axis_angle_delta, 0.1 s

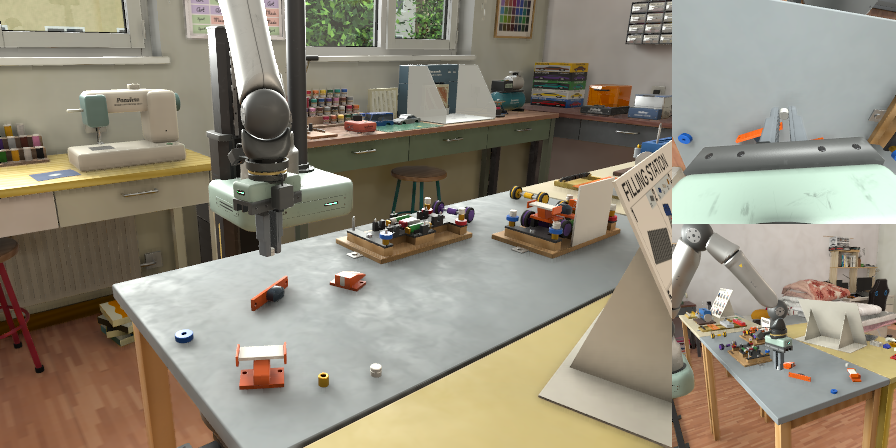R 437 -220 56, 0 0 -100, -22 97 0, 13. Camera 1189 -623 373, -77 56 -31, 58 81 0

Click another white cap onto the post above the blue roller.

position: 1.2 5.0 0.9; rotation: 0.84 0.13 0.53 0.5; gripper: 0.0
